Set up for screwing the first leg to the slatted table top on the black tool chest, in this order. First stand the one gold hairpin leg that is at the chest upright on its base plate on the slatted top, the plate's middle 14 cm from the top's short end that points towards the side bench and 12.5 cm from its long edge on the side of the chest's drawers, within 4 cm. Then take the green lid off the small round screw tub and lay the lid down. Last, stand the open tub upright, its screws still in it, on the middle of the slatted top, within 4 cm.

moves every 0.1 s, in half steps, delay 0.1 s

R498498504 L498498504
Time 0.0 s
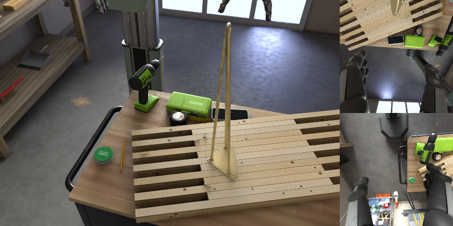C543 R422614519500600500596500473126t500425645i523574647m500574647r477574647e365536573 L558605485500600500404500528126t500576645i523426647m500426647r477426647e502533541

R498502504 L498500504
R498508504e502510498 L498508504e502512498
R498518504e502522498 L498518504e502522498
R498526504e502530498 L498526504e502532498
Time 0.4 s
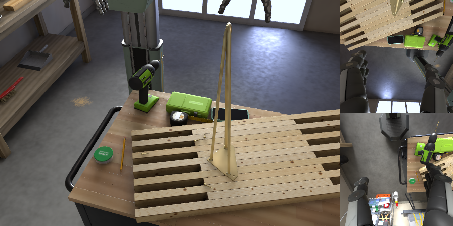C543 R421615519500600500596500473126t500425645i523574647m500574647r477574647e365536573 L558606485500600500404500528126t500576645i523426647m500426647r477426647e502534541

R500536502e502538498 L498534504e502538498
R500544502e502544496 L500542504e500544496
R498550504e498548492 L498550504e498548492
R498548504e498546494 L498548502e498546494
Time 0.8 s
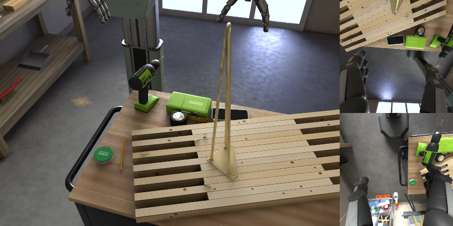C543 R422624519500600500596500473126t500425645i523574647m500574647r477574647e365544573 L558615485500600500404500528126t500576645i523426647m500426647r477426647e501542540

R498542504e500542498 L498540502e500544496
R498540504e502542498 L498536504e502542498
R498538504e502542498 L500538506e502542498
R498540504e502542498 L498540506e502542498
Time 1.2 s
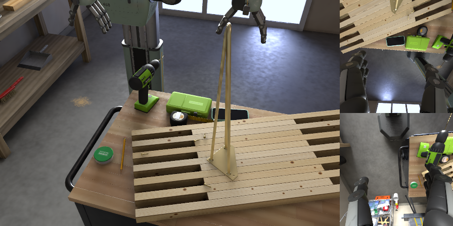C543 R422634519500600500596500473126t500425645i523574647m500574647r477574647e364554572 L557625485500600500404500528126t500576645i523426647m500426647r477426647e501551540

R498538504e502542498 L498538504e502542498
R498540504e502542498 L498538502e502542498
R500540504e502542498 L498538502e504542498
R498540504e502542496 L498538504e502542498
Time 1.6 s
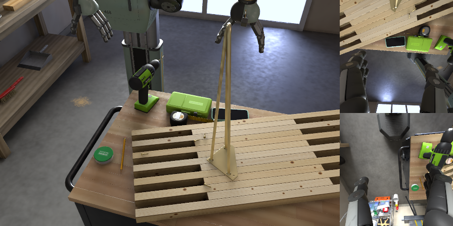C543 R421643519500600500596500473126t500425645i523574647m500574647r477574647e364563572 L557634485500600500404500528126t500576645i523426647m500426647r477426647e501560540

R498538504e502542498 L500538504e502542498
R498538504e502542498 L500538504e502542498
R500536502e502540498 L498536504e502542498
R500540502e502542498 L498538504e500542498
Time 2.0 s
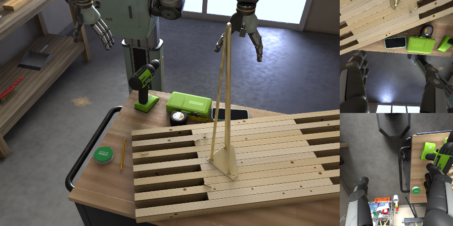C543 R422652519500600500596500473126t500425645i523574647m500574647r477574647e364572572 L558643485500600500404500528126t500576645i523426647m500426647r477426647e501569540

R498540504e502540498 L498538502e502542498
R498540504e502542498 L498538504e502542498
R498536504e502540498 L498536504e502542500
R498536504e502540498 L498536504e502540500
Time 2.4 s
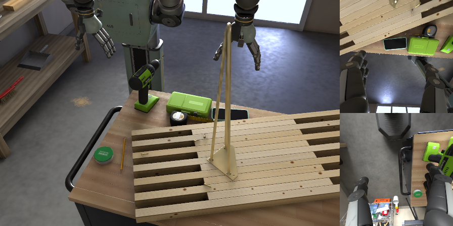C543 R422661519500600500596500473126t500425645i523574647m500574647r477574647e364581572 L558652485500600500404500528126t500576645i523426647m500426647r477426647e501578540

R498540504e502542498 L498538504e502542498
R500540502e502542498 L498536504e502542498
R500538502e502542498 L500538502e502542498
R498534502e502540500 L500534502e504540500
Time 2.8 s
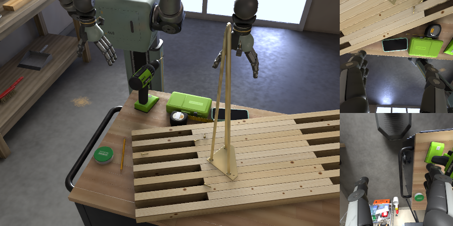C543 R422669519500600500596500473126t500425645i523574647m500574647r477574647e364589572 L557660485500600500404500528126t500576645i523426647m500426647r477426647e501587540

R498528504e506536504 L498528504e508538504
R498518504e506526504 L498516504e506528504
L500506504
hold
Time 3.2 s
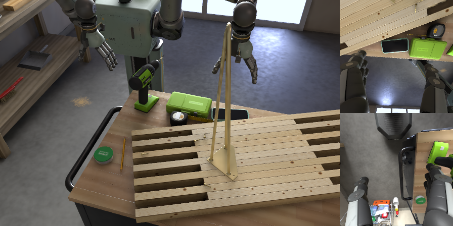C543 R421675519500600500596500473126t500425645i523574647m500574647r477574647e365597573 L558666485500600500404500528126t500576645i523426647m500426647r477426647e502594541

hold
hold
R500502502
hold
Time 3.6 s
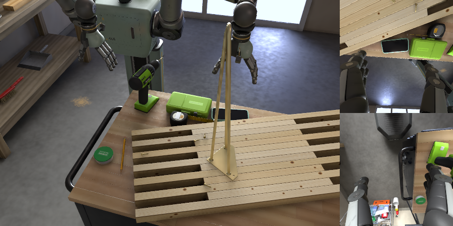C543 R421675519500600500596500473126t500425645i523574647m500574647r477574647e365597573 L558666485500600500404500528126t500576645i523426647m500426647r477426647e502594541

L498498504498494498500
L498496502496486498500
L496492500494474498500
L496488498492464496500
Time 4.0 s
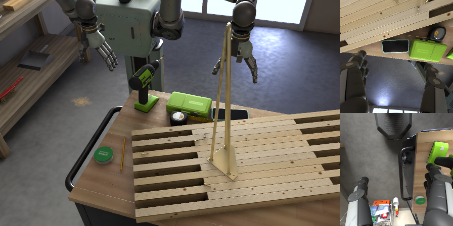C543 R422675519500600500596500473126t500425645i523574647m500574647r477574647e365597573 L558666485501600498402502521126t500576645i523426647m500426647r477426647e501594541

L498482494492458496500
L498476492492454498500
L499470488492452498500
L499466484494452498500
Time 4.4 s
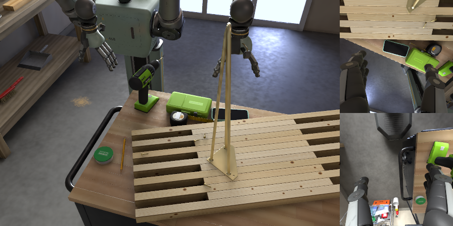C543 R422675519500600500596500473126t500425645i523574647m500574647r477574647e365597573 L558662483505600493401504488126t500576645i523426647m500426647r477426647e498592544

L499460480494450498500
L497460480494452500500
L495458480496452500500
L495458480496450500500t500499500i500501500m500501500r500501500
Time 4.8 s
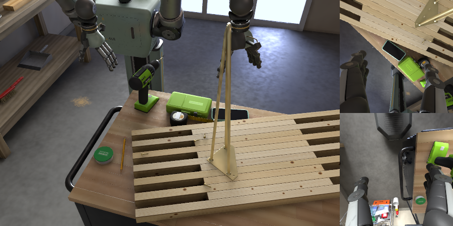C543 R422675519500600500596500473126t500425645i523574647m500574647r477574647e365597573 L558653478509599492412504452126t500576645i523426647m500426647r477426647e501590548

L495460478496450502500t500496500i500504500m500504500r500504500
L493460478496452502500t500495500i500505500m500505500r500505500
L493460480494452500500t500495500i500505500m500505500r500505500
L491462479494452500500t500496500i500505500m500505500r500505500
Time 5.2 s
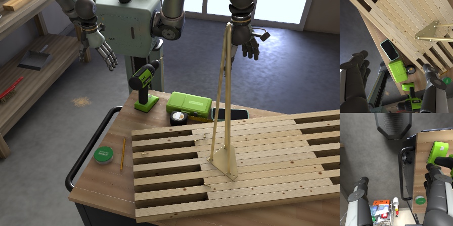C543 R422675519500600500596500473126t500425645i523574647m500574647r477574647e365597573 L557645472511599493436501424123t500571645i523431647m500431647r477431647e508590551

L487462479496452500500t500496500i500504500m500504500r500504500
L487466479496452500500i500503500m500503500r500503500
L487468479494452500500t500497500
L487472481494452500500t500495502i500503501m500503501r500503501
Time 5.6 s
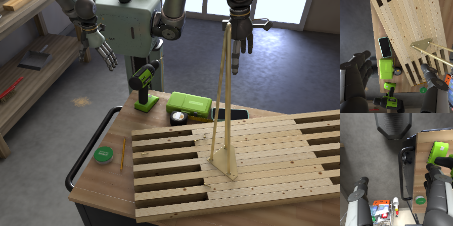C543 R422675519500600500596500473126t500425645i523574647m500574647r477574647e365597573 L555637467513599494468498405114t500567645i523436647m500436647r477436647e511590550

L485472483494452500500t500502500i500499500m500499500r500499500
R498498504 L483472485492452498500t500500499i500499500m500499500r500499500
L483474485492452498500t500489502i500505501m500505501r500505501
L481476483492450498500t500476503i500512502m500512502r500512502
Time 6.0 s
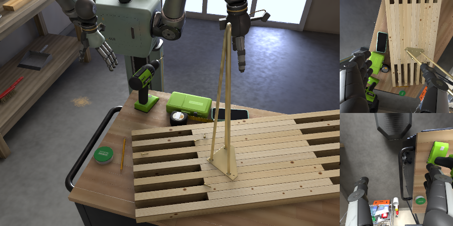C543 R422675519500600500596500473126t500425645i523574647m500574647r477574647e365597573 L552631463516599494505493400112t500566646i523436647m500436647r477436647e510591548

L481480485492452498500t500501499i500500499m500500499r500500499
L481480485492452498500
L479482485492452496500
L479484485490452495500
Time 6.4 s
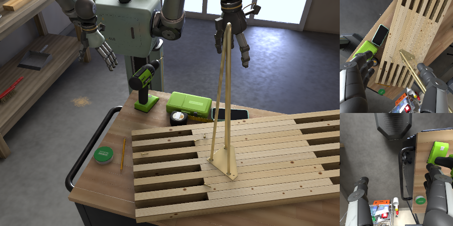C543 R421675519500600500596500473126t500425645i523574647m500574647r477574647e365597573 L548627459519598495540487409105t500561646i523438647m500438647r477438647e507593544

L477486485488452493500
L479486485488454493500i500499500m500499500r500499500
L477488485488454493500
L477490485488454493500
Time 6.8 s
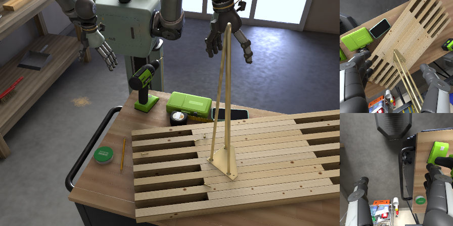C543 R421675519500600500596500473126t500425645i523574647m500574647r477574647e365597573 L544625454526597495569478431111t500565645i523436646m500436646r477436646e502595540

L477492485487454491500
L475494484487454489500
L475496486485456487500
L475500484483456485500
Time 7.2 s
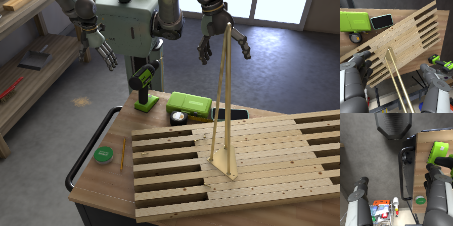C543 R422675519500600500596500473126t500425645i523574647m500574647r477574647e365597573 L539624450534594496586467461112t500565645i523436646m500436646r477436646e495598535

L475502484481456485500
L473504482481458485500
L475506482479460481500
L475510482477462479500
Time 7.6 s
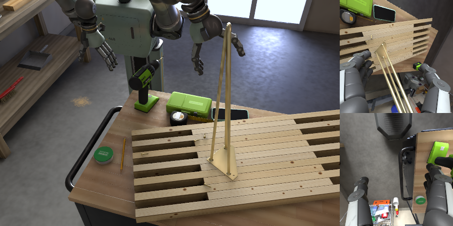C543 R421675519500600500596500473126t500425645i523574647m500574647r477574647e365597573 L534625446546589495589454497112t500565645i523436646m500436646r477436646e487603530

L473514482475464478500
L473516482475466476500
L475518482474468474500
L475520480470470472500
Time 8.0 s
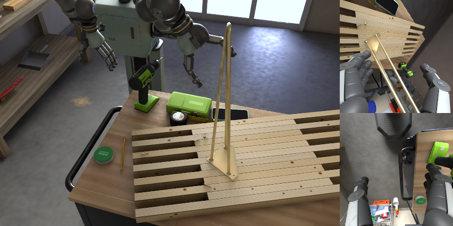C543 R421675519500600500596500473126t500425645i523574647m500574647r477574647e365597573 L529628441562579494576442529112t500565645i523436646m500436646r477436646e477610526

L475522480468474472500
L477526483468476472500
L479528483468478472500
L479528483464482472500
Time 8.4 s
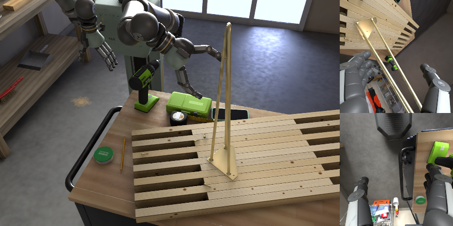C543 R421675519500600500596500473126t500425645i523574647m500574647r477574647e365597573 L524633436578562491555439557112t500565645i523436646m500436646r477436646e466618523

L481530483462484472500
L481528485462486472500
L483528485462488474500
L487528485460490473500
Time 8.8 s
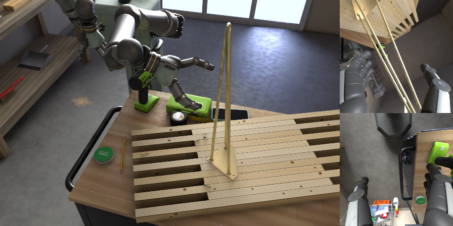C543 R421675519500600500596500473126t500425645i523574647m500574647r477574647e365597573 L520639431590541486535449579112t500565645i523436646m500436646r477436646e459627521

L489528485460490473500
L491528487457492475500
L497524488457494477500
L500518492459494481500
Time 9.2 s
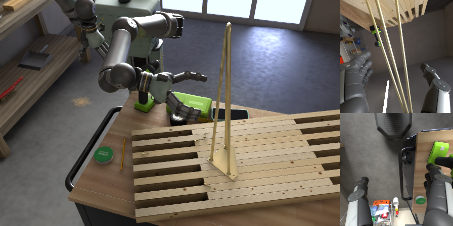C543 R421675519500600500596500473126t500425645i523574647m500574647r477574647e365597573 L518645427597518483522471593112t500565645i523436646m500436646r477436646e455637517

L506514494463494484500e499560480
L510508495469496486500e499552486
L516504497477498491500e505536484
L522502499482498495500e513524485
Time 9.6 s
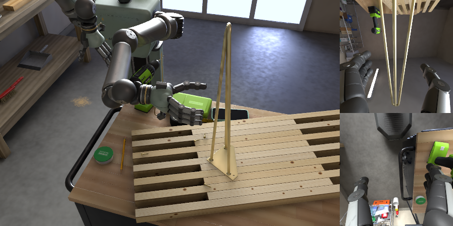C543 R421675519500600500596500473126t500425645i523574647m500574647r477574647e365597573 L520648425599503484516494599112t500565645i523436646m500436646r477436646e454648514

L520498501490498497500
hold
hold
hold
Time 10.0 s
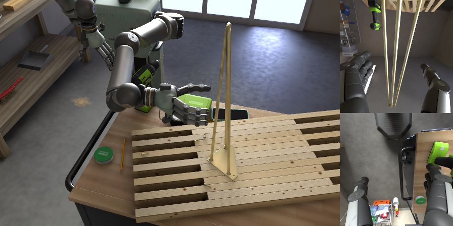C543 R421675519500600500596500473126t500425645i523574647m500574647r477574647e365597573 L523648424599500485515500599112t500565645i523436646m500436646r477436646e456650512

hold
hold
L502498508
hold
hold
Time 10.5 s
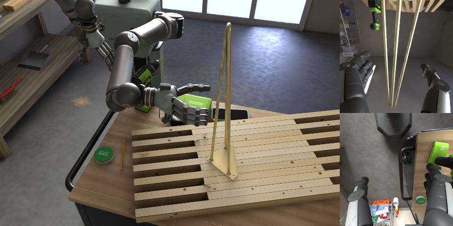C543 R421675519500600500596500473126t500425645i523574647m500574647r477574647e365597573 L523648424599500485515500599112t500565645i523436646m500436646r477436646e456650512

hold
L514498501500502500500
L530498498500504500500
L550498495500506500500
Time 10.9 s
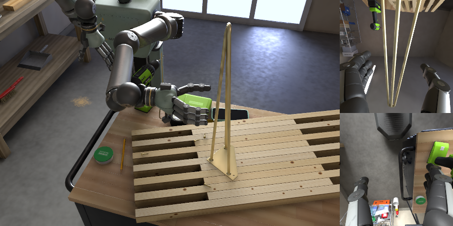C543 R421675519500600500596500473126t500425645i523574647m500574647r477574647e365597573 L523648424599500484516500599112t500565645i523436646m500436646r477436646e456648513

L563498490
L571498488500504500500
L573498488t500498500i500502500m500502500r500502500
L563498492t500494500i500506500m500506500r500506500
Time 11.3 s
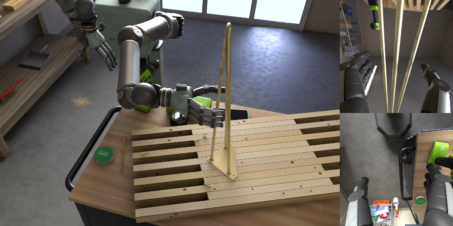C543 R421675519500600500596500473126t500425645i523574647m500574647r477574647e365597573 L536648421598500481519499598112t500565645i523436646m500436646r477436646e461643511

L551498493t500491500i500509500m500509500r500509500e523508487
L536496496t500489500i500511500m500511500r500511500e513510491
L524496499i500511500m500511500r500511500e510508493
L512498501t500494500i500511500m500511500r500511500e506508494
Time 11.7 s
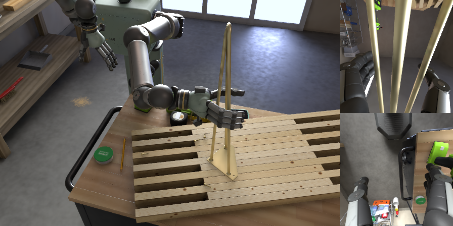C543 R422675519500600500596500473126t500425645i523574647m500574647r477574647e365597573 L548648419598500481519499598096t500558645i523444646m500444646r477444646e466642509

L504498502t500495500i500511500m500511500r500511500
Lt500494500i500512500m500512500r500512500
Lt500499500i500505500m500505500r500505500
Lt500498500i500505500m500505500r500505500
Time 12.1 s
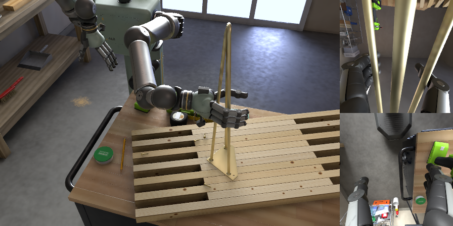C543 R421675519500600500596500473126t500425645i523574647m500574647r477574647e365597573 L550648419598500481519499598076t500552645i523458646m500458646r477458646e467642509

Lt500496500i500505500m500505500r500505500
Lt500494500
Lt500494500i500505500m500505500r500505500
Lt500495500i500505500m500505500r500505500
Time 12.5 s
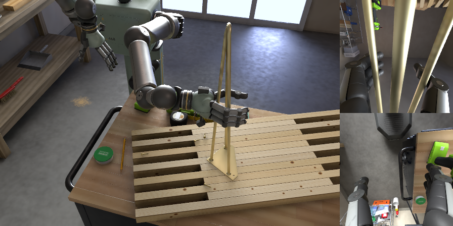C543 R421675519500600500596500473126t500425645i523574647m500574647r477574647e365597573 L550648419598500481519500598067t500548645i523464646m500464646r477464646e467642509

Lt500495500i500505500m500505500r500505500
Lt500495500i500505500m500505500r500505500
Lt500495500i500505500m500505500r500505500
Lt500495500i500505500m500505500r500505500
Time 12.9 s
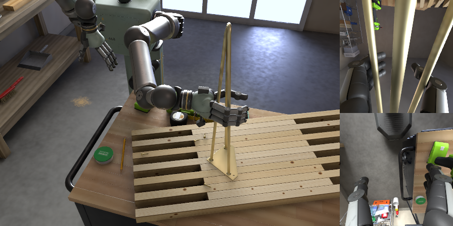C543 R421675519500600500596500473126t500425645i523574647m500574647r477574647e365597573 L550648419598500481519500598056t500543645i523469647m500469647r477469647e467642509

Lt500495500i500505500m500505500r500505500
Lt500495500i500505500m500505500r500505500
Lt500495500i500505500m500505500r500505500
Lt500495500i500505500m500505500r500505500
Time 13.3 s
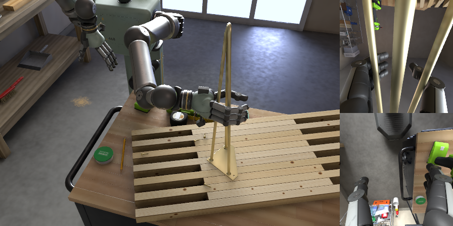C543 R421675519500600500596500473126t500425645i523574647m500574647r477574647e365597573 L550648419598500481519500598046t500538645i523474646m500474646r477474646e467642509

Lt500500499i500499500m500505500r500505500
Lt500501500m500505500r500505500
Lm500505500r500505500
Lm500499500r500505500
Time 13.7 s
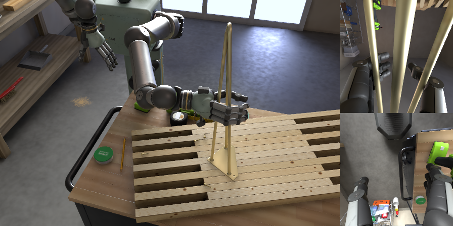C543 R421675519500600500596500473126t500425645i523574647m500574647r477574647e365597573 L550648419598500481519500598038t500536645i523475647m500480647r477480646e467642509

Lr500505500
Lr500505500
Lt500499500m500501500r500499500
Lt500481496i500509498m500510497r500508497
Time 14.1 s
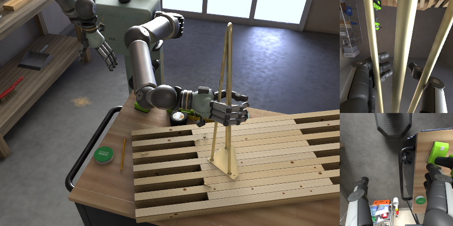C543 R421675519500600500596500473126t500425645i523574647m500574647r477574647e365597573 L550648419598500481519500598040t500537645i523475647m500479647r477485647e467642509

Lt500463487i500519494m500519493r500516493
Lt500455478i500525491m500524490r500523489
Lt500466483m500521491r500521490
Lt500476489r500518492
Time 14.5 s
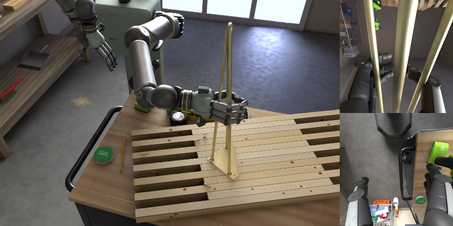C543 R422675519500600500596500473126t500425645i523574647m500574647r477574647e365597573 L550648419598500481519500598014t500518639i523481644m500486643r477491643e467642509

Lt500481494
Lt500482495
hold
L498494504
L498478504
L498456506498504500500
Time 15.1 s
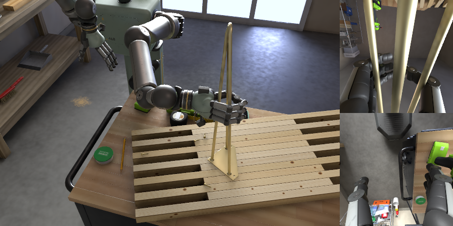C543 R422675519500600500596500473126t500425645i523574647m500574647r477574647e365597573 L550648419598500481519499598010t500516637i523483643m500488642r477493642e467642509

L500426508498512500500t500480493i500519493r500515494
L499410512500520502500
L501420514500528502500e487416551
L505442514500536502500e484418559
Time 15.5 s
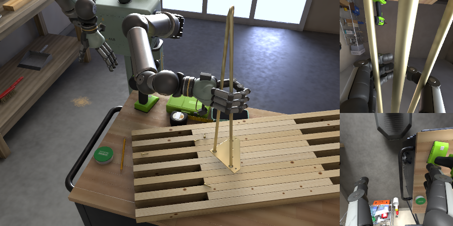C543 R422675519500600500596500473126t500425645i523574647m500574647r477574647e365597573 L550635418595499470530499595010t500516637i523484642m500488642r477493641e466632514

L505468510500538504500e495426556
L505476508500538504500e507432553
L507482508502538502500e515438547
L507486510502540502500e521442545
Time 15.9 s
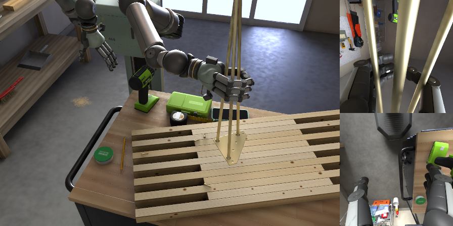C543 R422675519500600500596500473126t500425645i523574647m500574647r477574647e365597573 L552629419583499445555500583010t500516637i523484642m500488642r477493641e463615527

L503488512502538504500t500481494m500518493r500515494e528450540
L501488512502538504500e534454536
L499490510502538502500e540456533
L497490510500538502500e540462527
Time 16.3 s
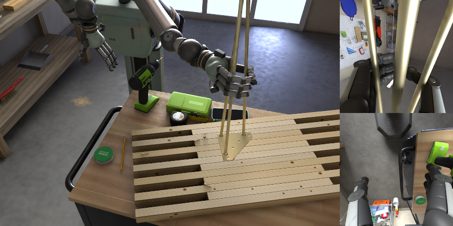C543 R422675519500600500596500473126t500425645i523574647m500574647r477574647e365597573 L553628420564500424576500564010t500516637i523484642m500489642r477493641e468604537

L495492510502540502500e529476518
L491492509502540502500e529482512
L487492509502538500500e540482508
L483492511502536500500e540488500
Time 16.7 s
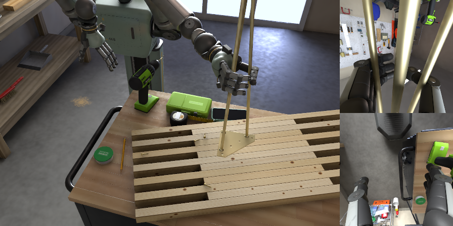C543 R422675519500600500596500473126t500425645i523574647m500574647r477574647e365597573 L551628421540499408592500540010t500516637i523484642m500489642r477494641e474598541

L481490511502538500500e537496492
L477492511502536500500e543496487
L473492510504536500500t500481495i500518494
L467492510504540500500
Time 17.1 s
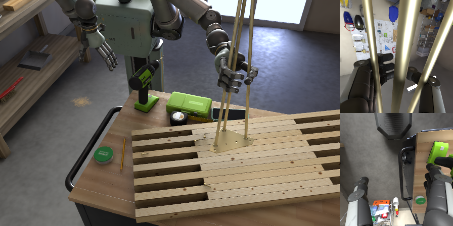C543 R422675519500600500596500473126t500425645i523574647m500574647r477574647e365597573 L547628423515499401599500515010t500516637i523485642m500489641r477494641e482596541

L461492512502540500500
L455492513502540500500
L447492513502540500500
L439494514502540498500
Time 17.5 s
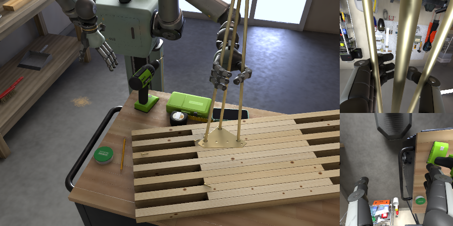C543 R422675519500600500596500473126t500425645i523574647m500574647r477574647e365597573 L539628425487499401599501487010t500518638i523485642m500489641r477494641e495595540

L429494518502542498500e556506495
L423496517504542498500e554504499
L417496519504540498500e554504505
L409500520502542498500e556504507
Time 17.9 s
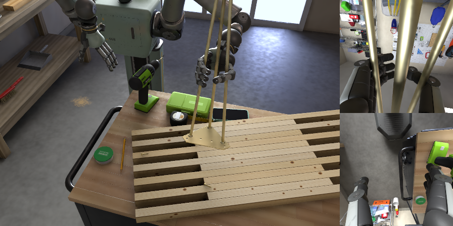C543 R422675519500600500596500473126t500425645i523574647m500574647r477574647e365597573 L524628427459499409591500459010t500518638i523485642m500489641r477494641e506596539

L409504520502542498500e556510501
L417508517502540498500e551518489
L431520514502538498500e555528481
L447532511502536498500e566538476
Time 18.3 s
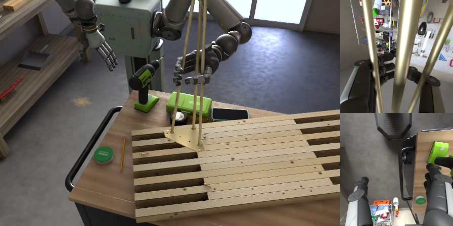C543 R422675519500600500596500473126t500425645i523574647m500574647r477574647e365597573 L505630431435498424576500435010t500518638i523485642m500489641r477494641e518597540

L467544508502528498500e564544472
L484550507502522496500e556546473
L492544507502514496500e541536480
L494530508e523524487
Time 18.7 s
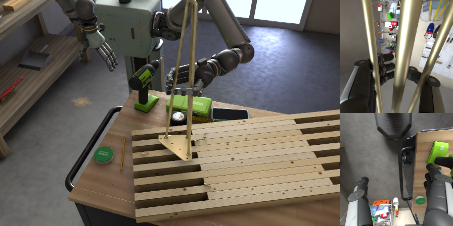C543 R422675519500600500596500473126t500425645i523574647m500574647r477574647e365597573 L500641431422498438562500422010t500518638i523485642m500490641r477494641e531606536

L494512508e506510492
hold
hold
Li500518493m500517493
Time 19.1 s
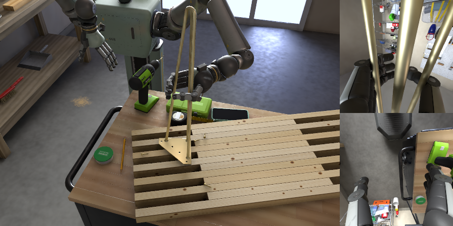C543 R421675519500600500596500473126t500425645i523574647m500574647r477574647e365597574 L499645432421498439561500421010t500518638i523485641m500490641r477494641e535609535

L498494504502500496500
hold
L494494506502500494500
L490494505
